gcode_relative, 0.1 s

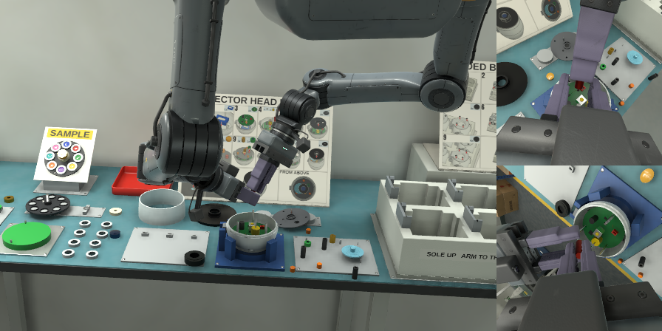R 260 60 163, -21 52 -83, 29 -77 -56, 10. L 252 81 144, 30 -77 -56, -93 -37 0, 30. Base. Camera -968 487 780, 87 -29 -40, -30 -95 4

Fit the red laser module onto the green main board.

T1 G91 G1 X0.0 Y0.0 Z0.0 A0.0 B0.0 C0.0 S0.5
T2 G91 G1 X-1.4 Y3.0 Z2.3
